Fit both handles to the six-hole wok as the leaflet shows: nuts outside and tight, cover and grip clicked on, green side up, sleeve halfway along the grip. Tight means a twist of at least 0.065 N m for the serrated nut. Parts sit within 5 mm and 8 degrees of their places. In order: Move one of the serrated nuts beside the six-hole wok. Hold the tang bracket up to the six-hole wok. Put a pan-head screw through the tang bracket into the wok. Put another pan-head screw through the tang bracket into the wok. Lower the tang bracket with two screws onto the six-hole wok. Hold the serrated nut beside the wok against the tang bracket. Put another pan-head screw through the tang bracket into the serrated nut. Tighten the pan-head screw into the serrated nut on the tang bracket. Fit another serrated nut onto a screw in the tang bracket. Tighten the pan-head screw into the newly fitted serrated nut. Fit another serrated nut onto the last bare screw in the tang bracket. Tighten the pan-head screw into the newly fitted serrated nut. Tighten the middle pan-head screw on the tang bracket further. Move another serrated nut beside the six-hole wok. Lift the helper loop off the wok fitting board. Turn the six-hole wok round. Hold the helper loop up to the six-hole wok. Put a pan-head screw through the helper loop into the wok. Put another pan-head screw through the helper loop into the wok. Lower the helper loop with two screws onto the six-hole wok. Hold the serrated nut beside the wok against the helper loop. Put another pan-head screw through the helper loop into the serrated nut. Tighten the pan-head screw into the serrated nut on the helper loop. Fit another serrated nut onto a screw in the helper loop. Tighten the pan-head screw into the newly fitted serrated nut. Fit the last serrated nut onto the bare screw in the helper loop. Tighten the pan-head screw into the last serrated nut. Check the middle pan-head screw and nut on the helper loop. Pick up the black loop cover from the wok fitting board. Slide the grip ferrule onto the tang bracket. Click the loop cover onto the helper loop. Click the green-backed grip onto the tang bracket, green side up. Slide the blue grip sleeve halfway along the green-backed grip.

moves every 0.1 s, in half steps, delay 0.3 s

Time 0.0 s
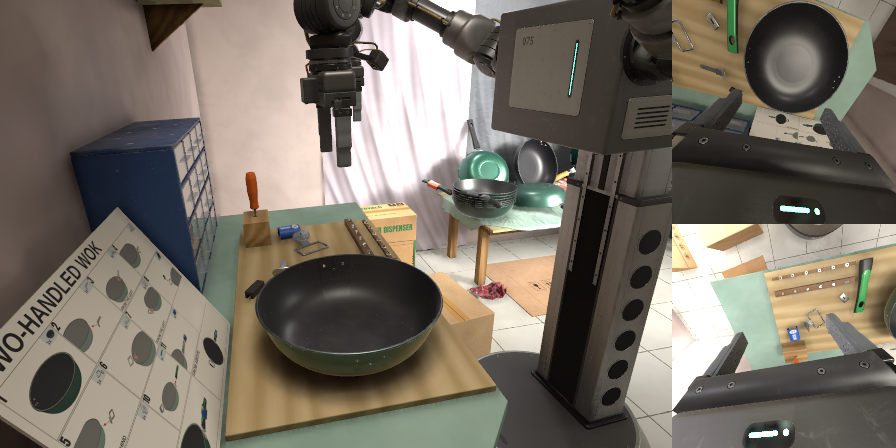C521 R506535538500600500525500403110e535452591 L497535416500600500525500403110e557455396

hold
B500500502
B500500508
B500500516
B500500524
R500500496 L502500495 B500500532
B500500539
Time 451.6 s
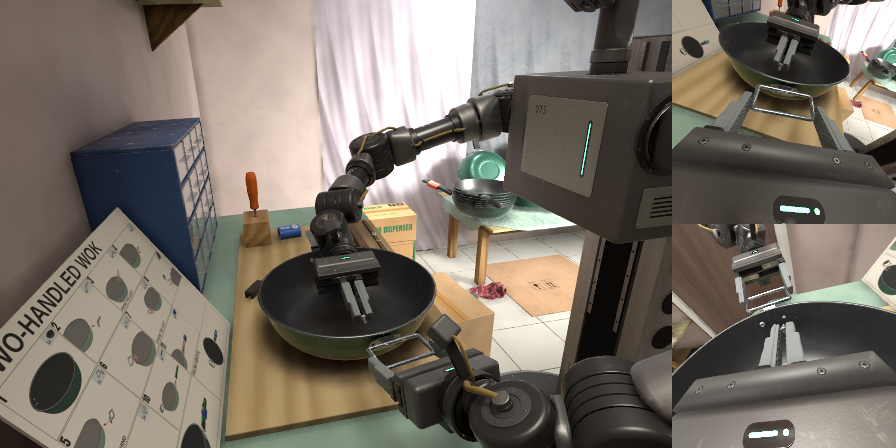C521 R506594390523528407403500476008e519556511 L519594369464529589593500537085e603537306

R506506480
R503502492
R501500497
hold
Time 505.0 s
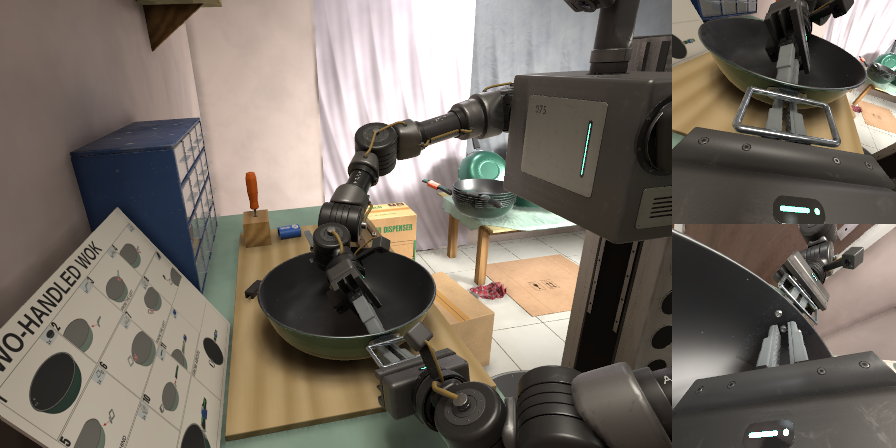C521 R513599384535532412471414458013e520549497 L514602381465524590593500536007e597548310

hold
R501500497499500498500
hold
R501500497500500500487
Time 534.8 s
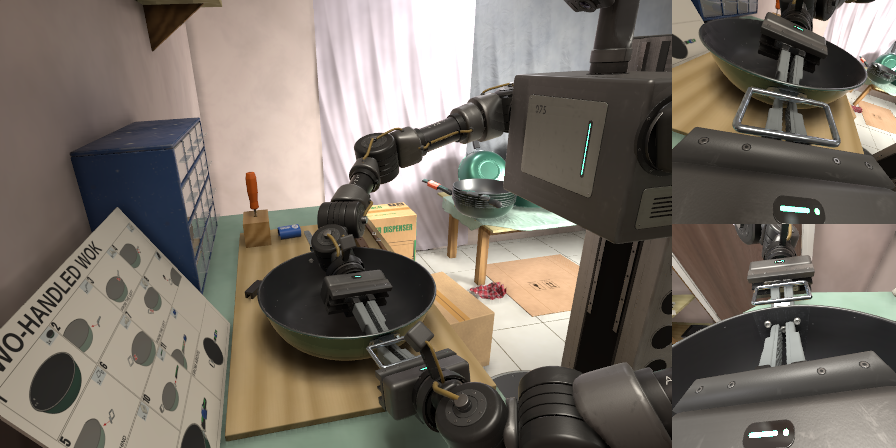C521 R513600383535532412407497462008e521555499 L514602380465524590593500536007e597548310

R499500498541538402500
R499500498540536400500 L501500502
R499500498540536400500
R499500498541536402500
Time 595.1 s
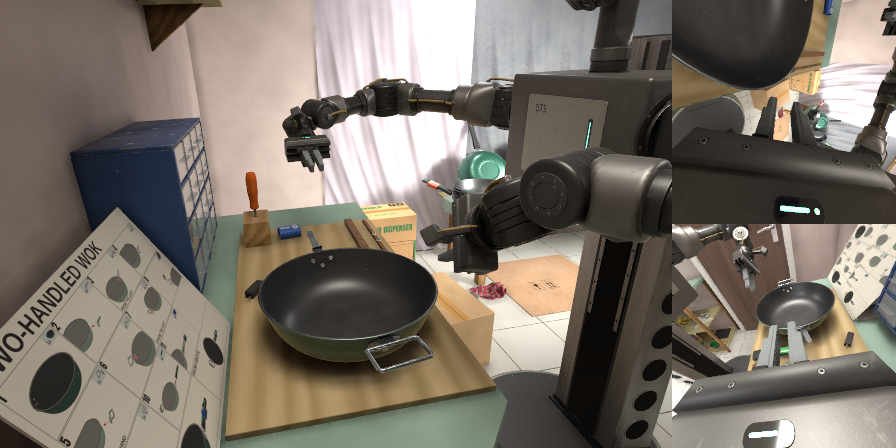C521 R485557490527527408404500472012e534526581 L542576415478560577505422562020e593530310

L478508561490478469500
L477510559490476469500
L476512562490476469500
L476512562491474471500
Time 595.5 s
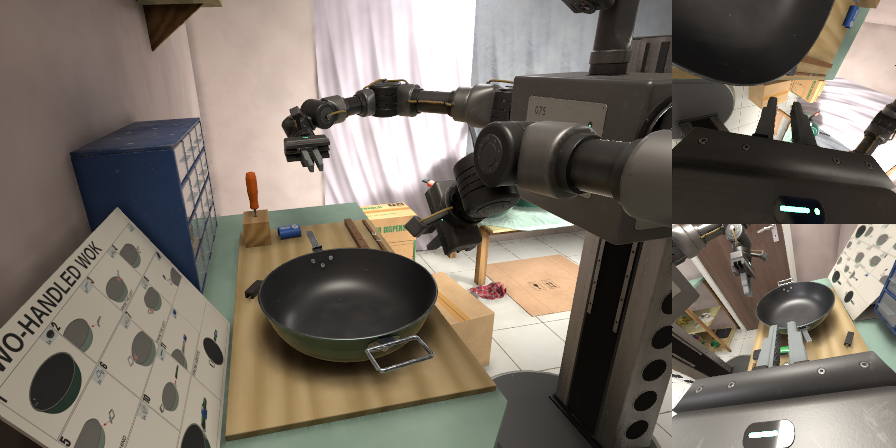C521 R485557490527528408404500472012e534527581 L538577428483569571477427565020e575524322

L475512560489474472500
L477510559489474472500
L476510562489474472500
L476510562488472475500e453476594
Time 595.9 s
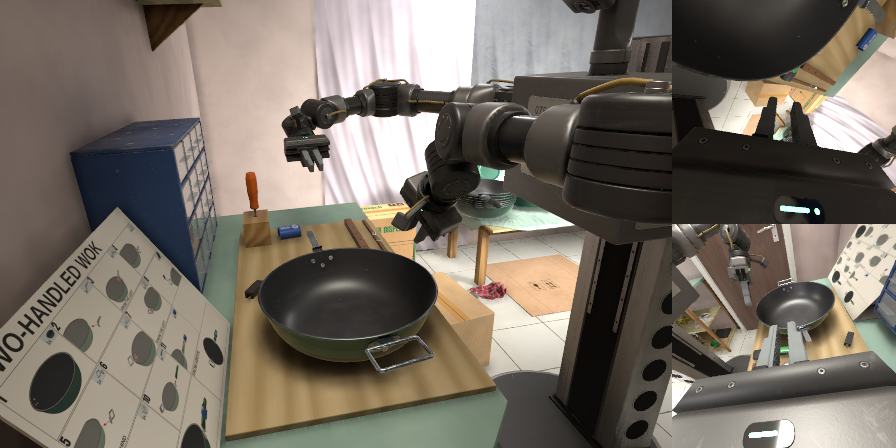C521 R485557490527528408404500472012e534527581 L533579441487577563452440564020e560519338

L475512560486472475500e459476596
L477512559486472475500
L477512559486470475500
L475510560487470477500
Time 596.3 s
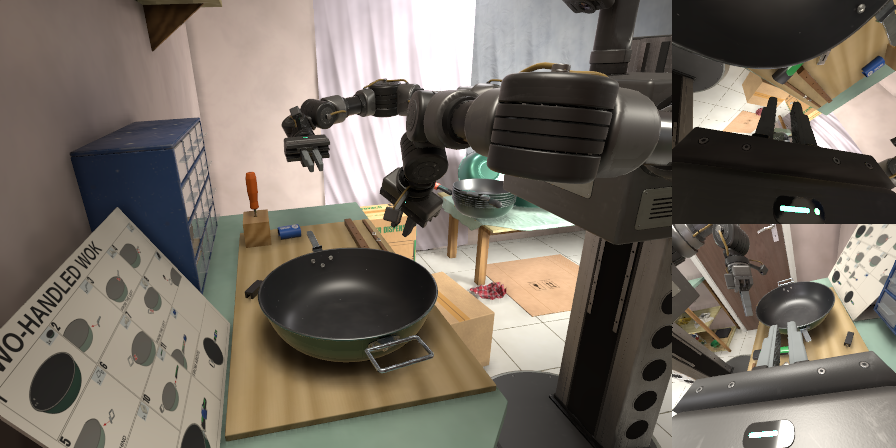C521 R485557490527528408404500472012e534526581 L528582453492583554430456557020e550515356

L475510560486470480500
L477510559486470480500
L478510561484468481500
L475510560484468481500
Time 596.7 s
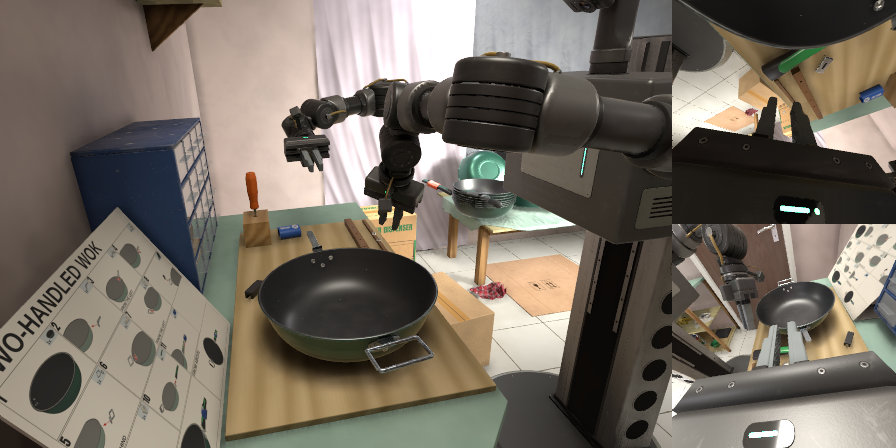C521 R485557490527528408404500472012e534526581 L524584466497589545414475544020e543513376

L476510557485470483500
L482508546487476486500
L488506532491482491500
L494502516497490497500
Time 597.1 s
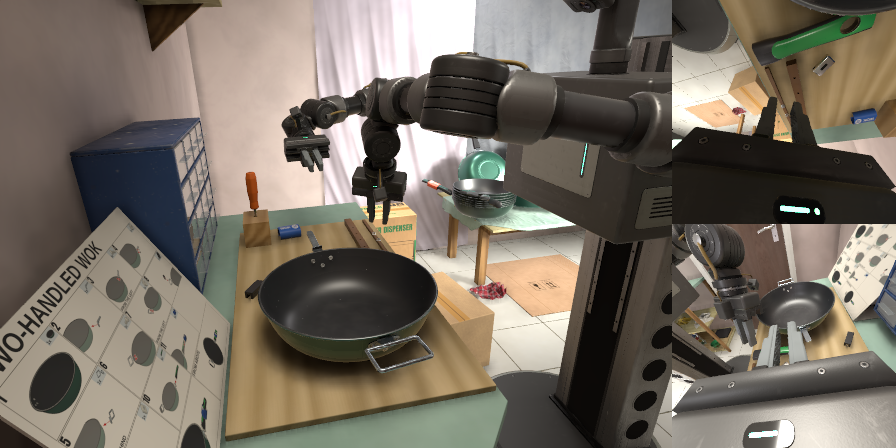C521 R485557490527528408404500472012e534526581 L519586478501594535404492525020e541512397

hold
hold
R502500499 L500500500500500500500
hold
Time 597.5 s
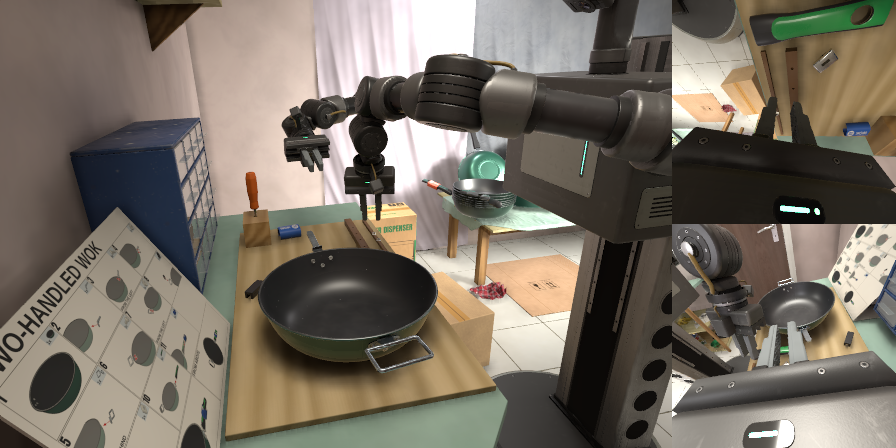C521 R485557490527528408404500472012e534526581 L516588485504596529401500512020e543512411

hold
B500500495
B500500481
R501498502 L501498502 B500500463
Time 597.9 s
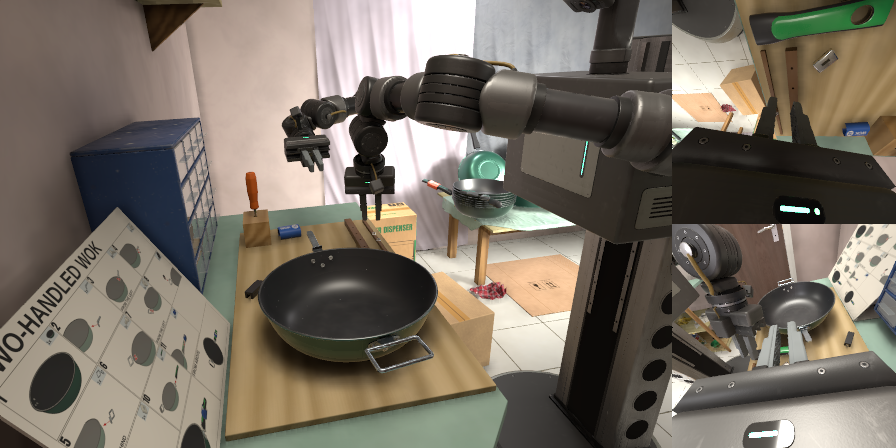C521 R485557490527528408404500472012e534526581 L516588485504596529401500512020e543512412

B500500448
R502500508 B500500444
R502500504 L501500502 B500500448
B500500462
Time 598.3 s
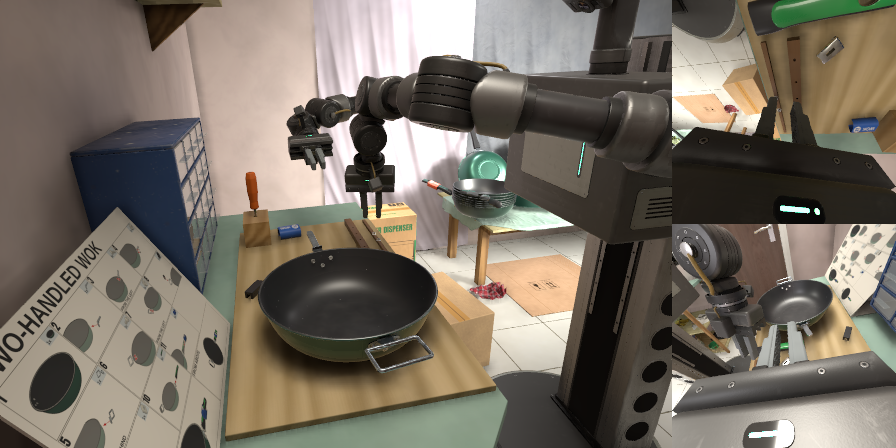C521 R486557498522528407403500477012e540526586 L517588491505596529402500518020e540512417

B500500481
R499500494
R497500493 L497500495
hold
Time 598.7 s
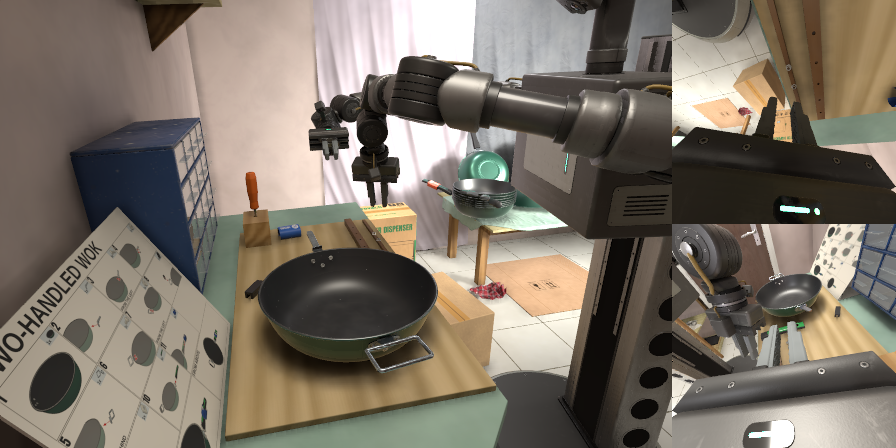C521 R493557522508527404400500492012e560526600 L523588510509596527405500532020e534512432

hold
hold
L500526500
L500554500
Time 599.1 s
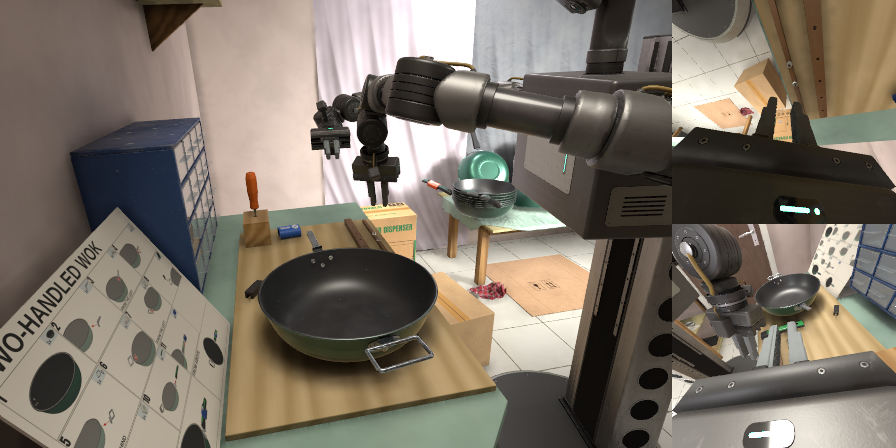C521 R493557522507528404400500493012e561526600 L523588510510596527405500533020e534512433

L503572501
L503566501498500501500
L503542501
hold
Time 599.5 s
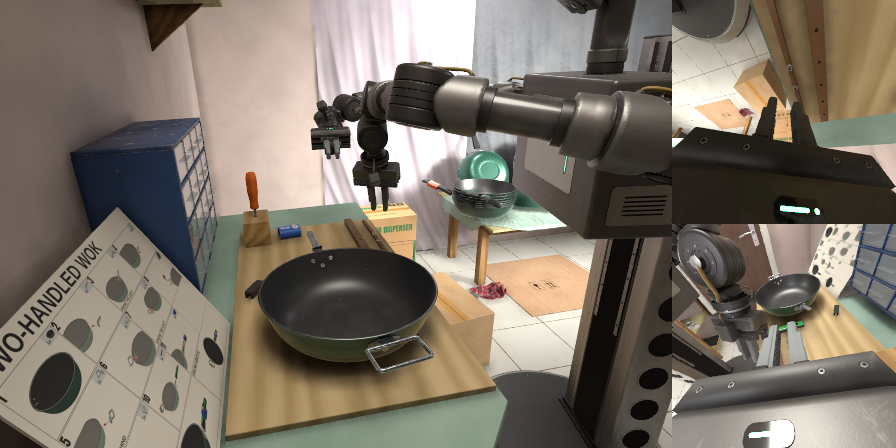C521 R494557522507528404400500493012e561526600 L523593511510596527405500533020e533516433

hold
hold
hold
L497524497
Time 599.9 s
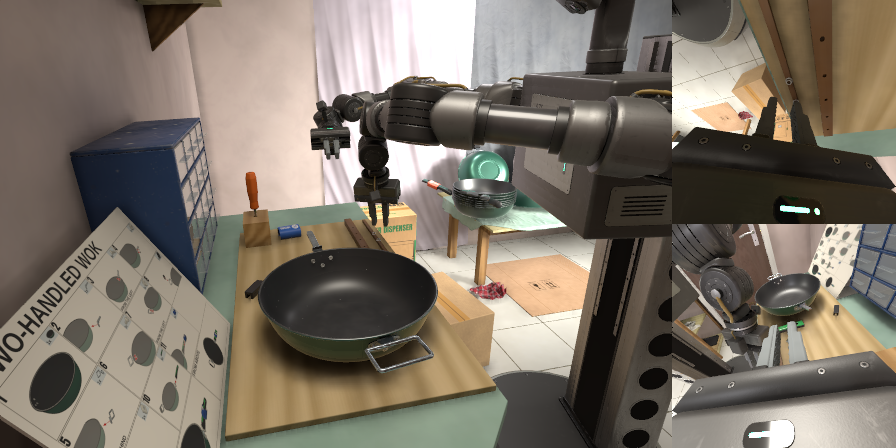C521 R494557522507528404400500493012e560526600 L523602511509596526405500533020e533522434

L495546494
L496548491
L497532495
L498518496
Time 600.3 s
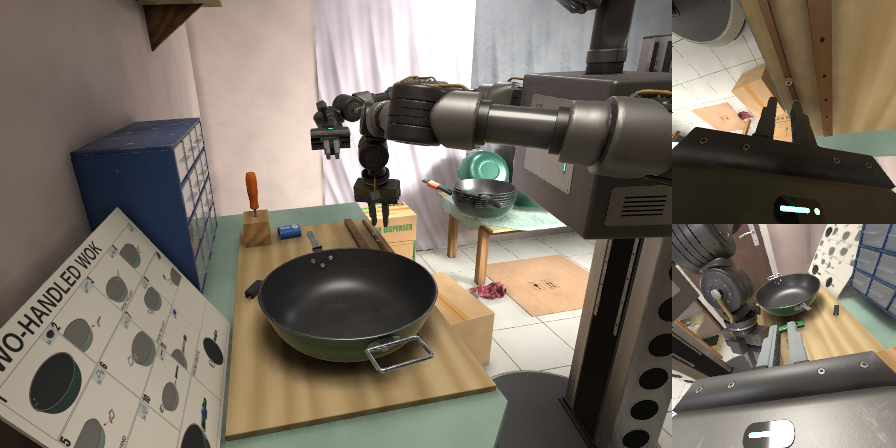C521 R494557522507528404400500493012e560526600 L523603511509596526405500533020e533523434

L500510500
hold
hold
hold
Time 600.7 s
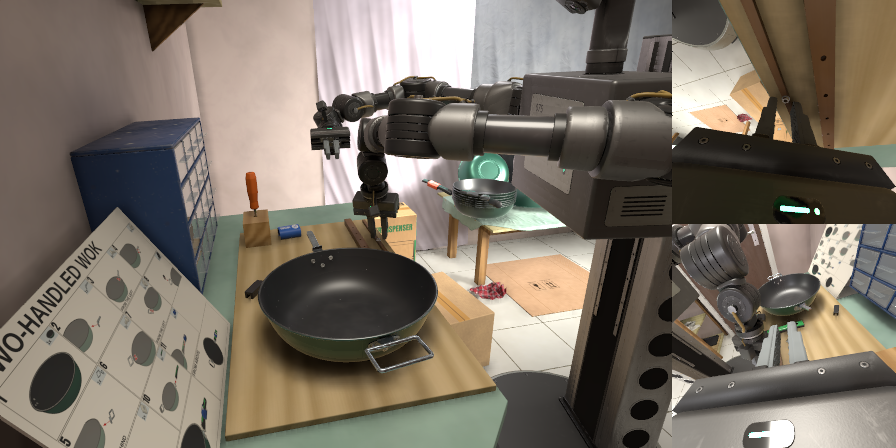C521 R493557522507528404400500493012e560526600 L523611509509596526405500533020e532528434

hold
hold
L502498499
hold
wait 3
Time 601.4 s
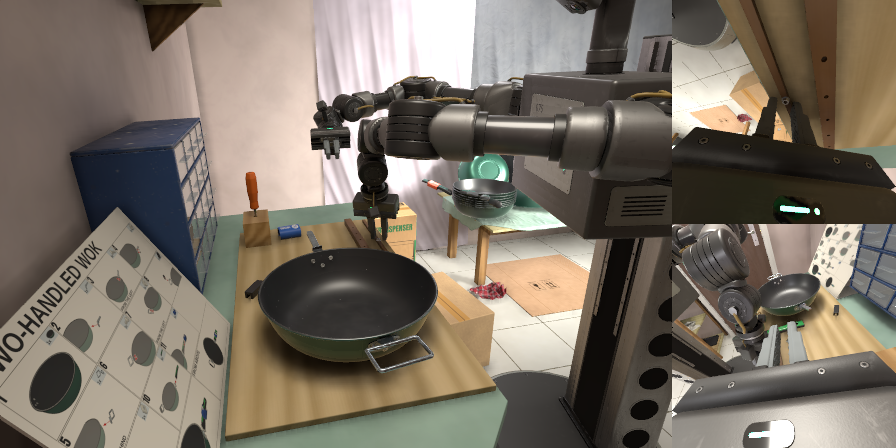C521 R494557522507528404400500493012e560526600 L523611509509596526405500533020e532528434

L500502500
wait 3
L500498500502500499480
hold
L499500498
hold
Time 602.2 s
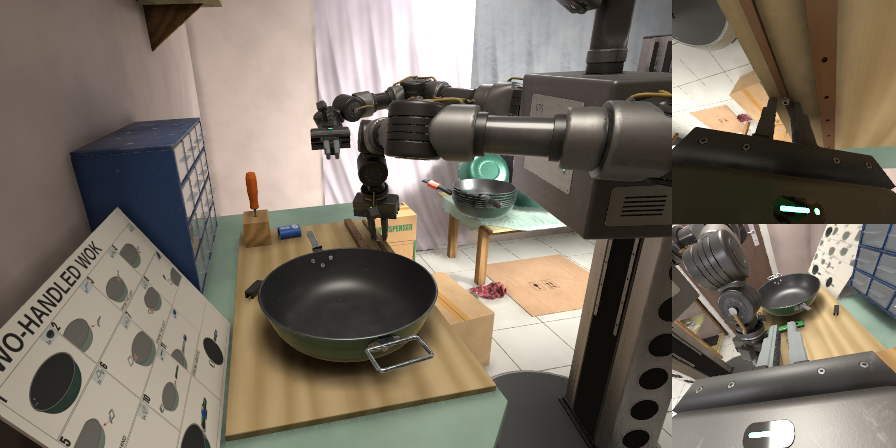C521 R494557522507528404400500493012e560526600 L523611510509596526405500533020e532528434

hold
hold
L502484499
L502456499
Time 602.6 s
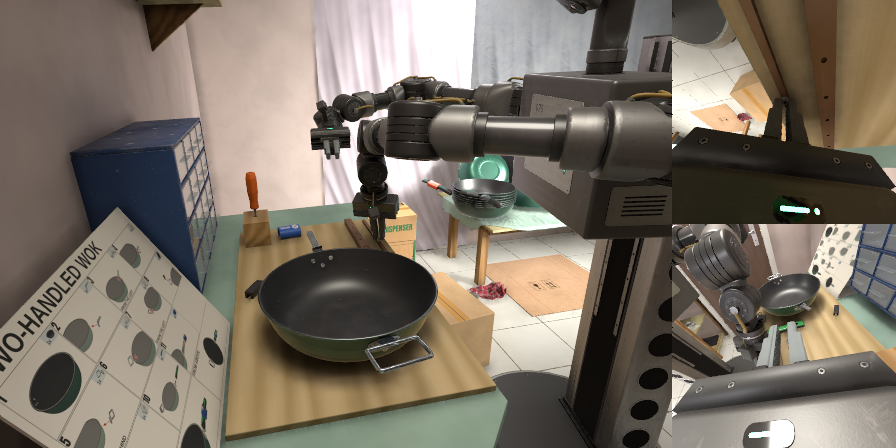C521 R494557522507528404400500493012e560526600 L522611509510596527405500533007e532529433

L500426500
L500410500e506434499
L500414500
L502432499
L502458499
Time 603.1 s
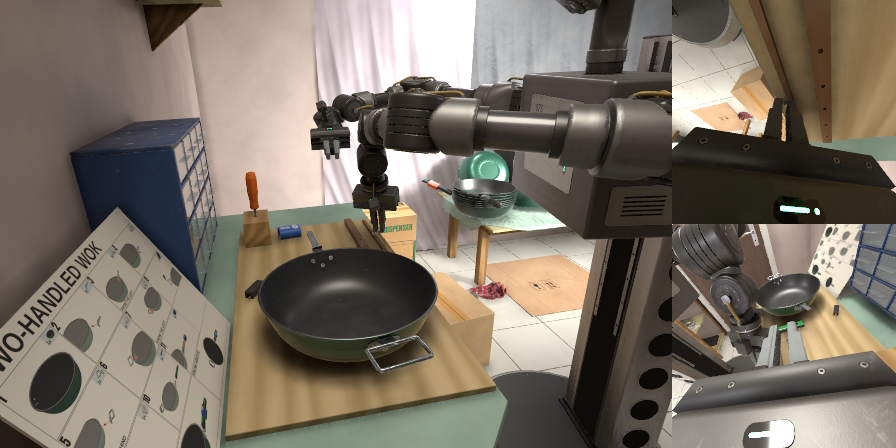C521 R493557522507528404400500493012e560526600 L523606509509596527405500532007e532524432

L499482498
hold
hold
hold
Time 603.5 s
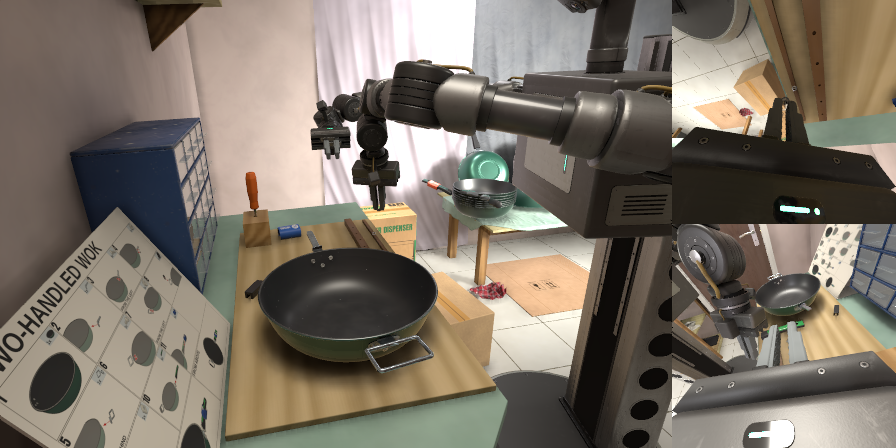C521 R494557522507528404400500493012e560526600 L523589509509596527405500533007e533514432

B500500505
B500500518
B500500537
R498500492 B500500551
L497500495 B500500557
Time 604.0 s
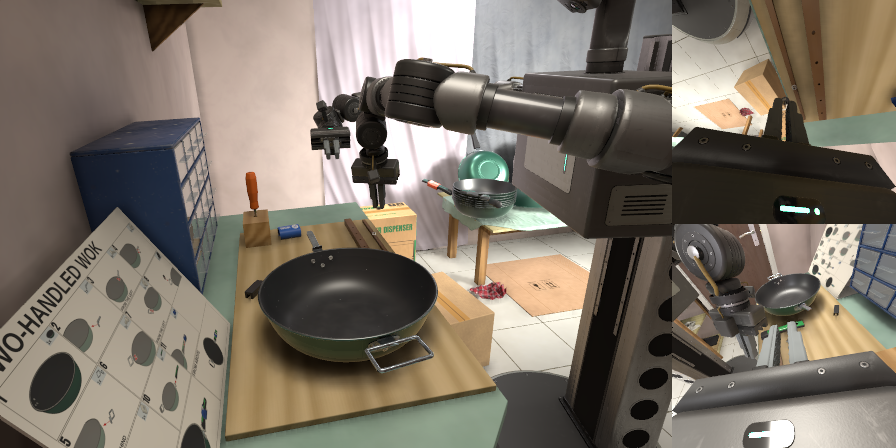C521 R493557521507528404400500492012e560526600 L522589509510596527405500532007e534513431

B500500551
B500500538
L503498503498500501500 B500500519
R501500506
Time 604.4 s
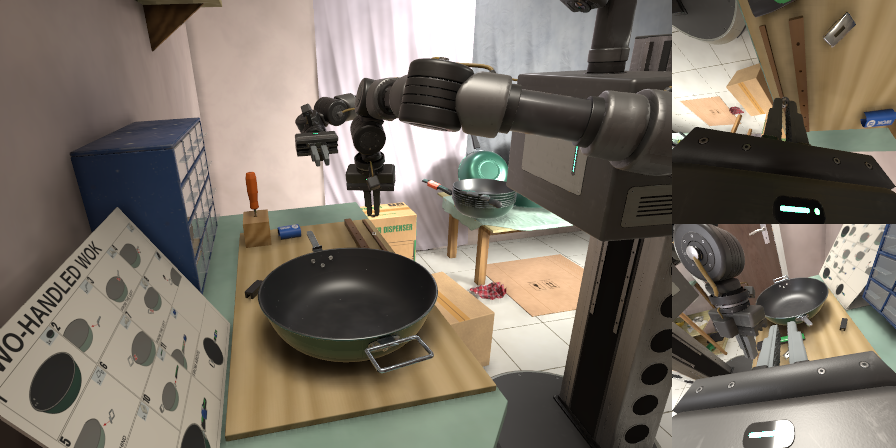C521 R488557504518527406402500481012e542526588 L518589496506596528402500522007e539513418

R501500506 L503500505
hold
L500500500
hold
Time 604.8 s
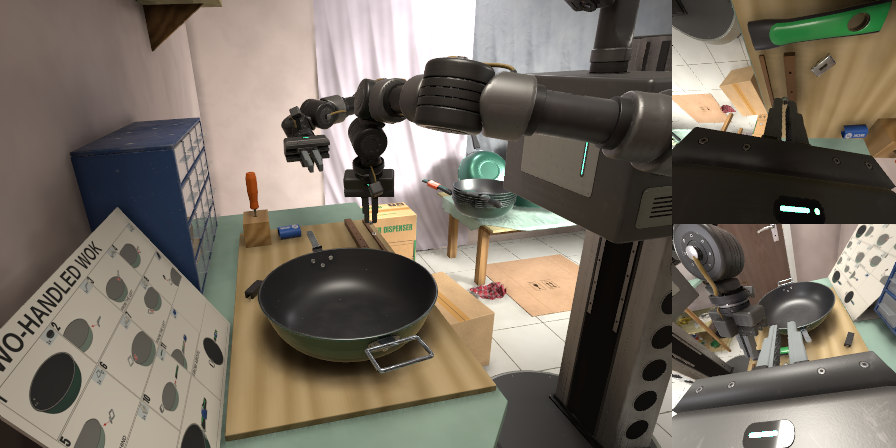C521 R485557490527528408404500472012e534526581 L515589484504596528401500512007e542513411

hold
hold
L511494475508512507500
L522490448514524516500
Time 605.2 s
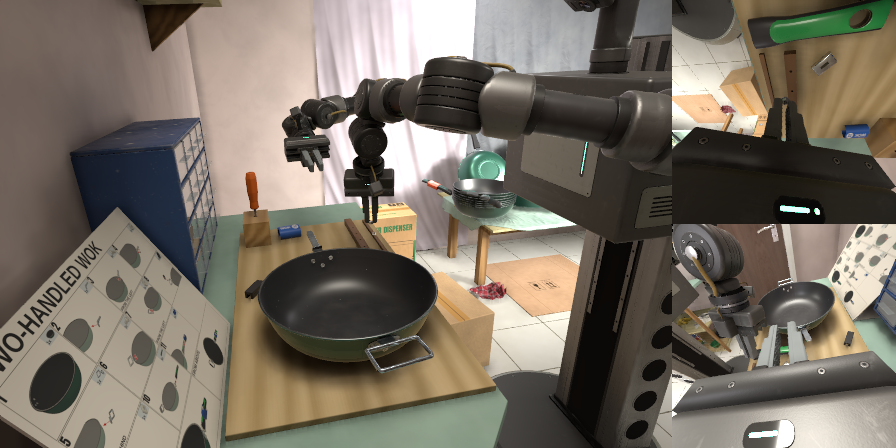C521 R485557490527528408404500472012e534526581 L516589485504596528401500512007e542513411

L527486430518530520500
L529486429518532520500
L529486434516532521500
L528488436515530522500
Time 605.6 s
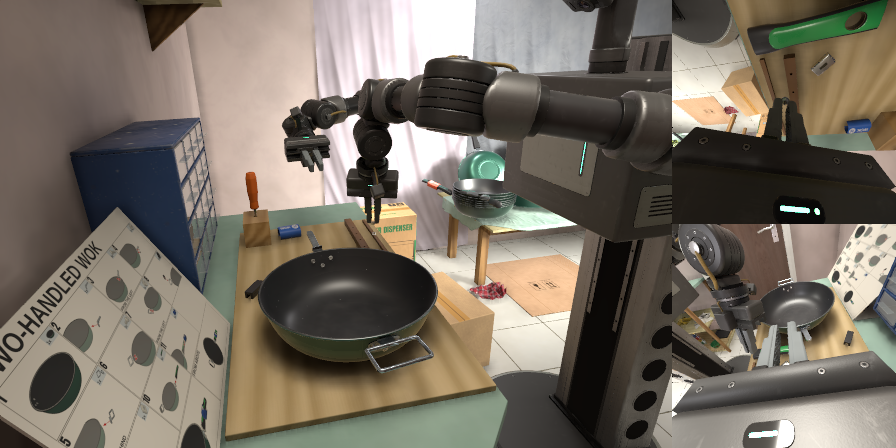C521 R485557491527527408404500472012e534526581 L517588482502595531402496518007e541513401

L528486436515528524500
L528486432515530524500e532506393
L528486432514528525500
L527486435514528526500
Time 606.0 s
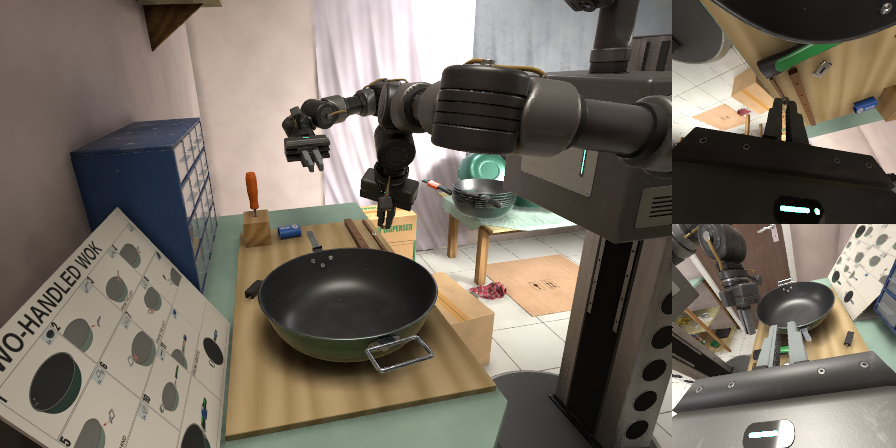C521 R485557491527527408404500472012e534526581 L523585466495590544411476539007e542515377

L528486436514528526500
L527486435513526527500
L528486432512526530500
L527484435512524530500
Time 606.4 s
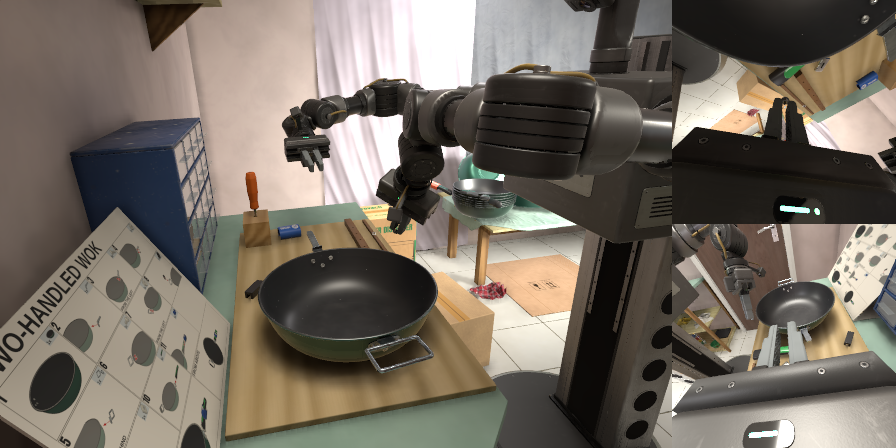C521 R485557491527528408404500472012e534526581 L528582453489583554426456552007e549517355

L527484435512524530500
L527486435511524533500e583524417
L526488433511522533500
R503500492 L526490433511522533500
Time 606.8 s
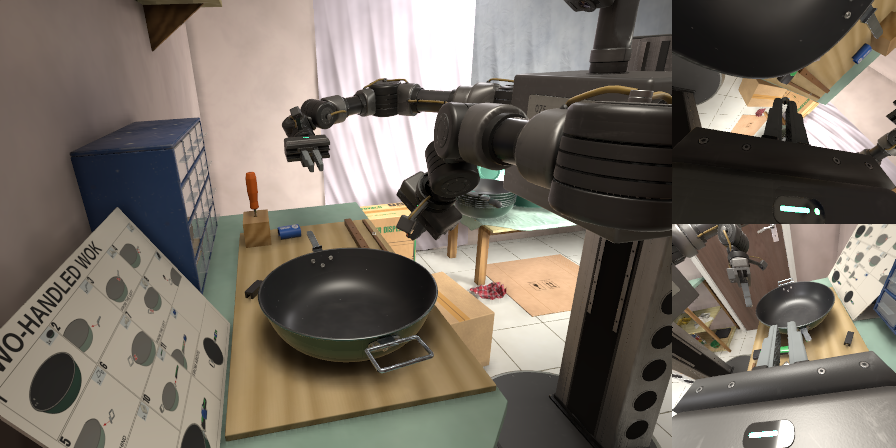C521 R485557491527528408404500472012e534526581 L534579439483575564447438559007e562522335

R513508457500496500500 L524492432509520533500
R524518414500494500500 L519496432509520533500
R532526388500492500500 L516498429508518536500
R531526386500492500500 L513500428509518538500
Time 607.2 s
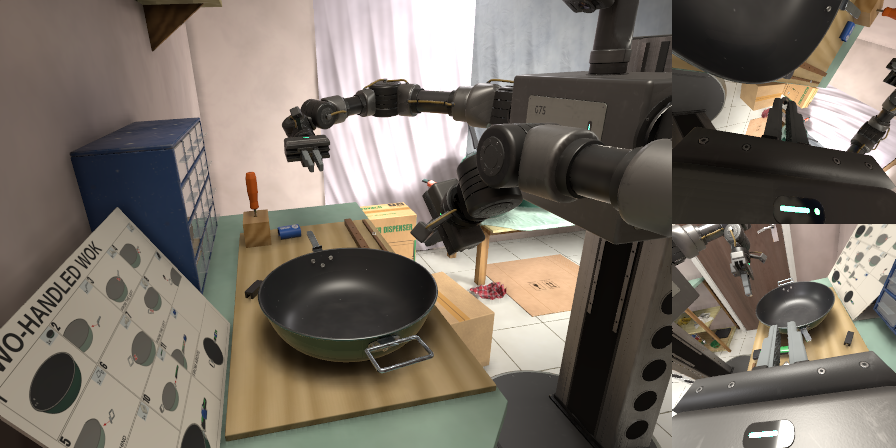C521 R485557490527528408404500472012e534527581 L539576425478565573473424560007e580528318

R532524388500492500500 L512504431509516538500
R532524388500492500500 L511506429509516538500e593512472
R532524388500492500500 L509510430506514537500e584510481
R532524388500492500500 L507510429504514538500e577508486
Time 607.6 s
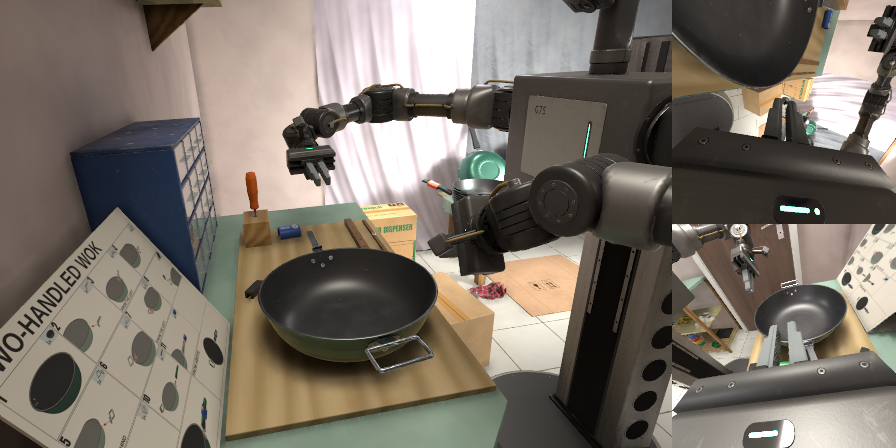C521 R490561471531528409405500467012e528530572 L542576411473555579500418557007e600534307

R531524391501494502500 L507512429504512538500
R530524389501494502500 L506512427505512540500
R530524389500492500500 L507514424505510540500
R532524388500492500500 L506516422505508540500
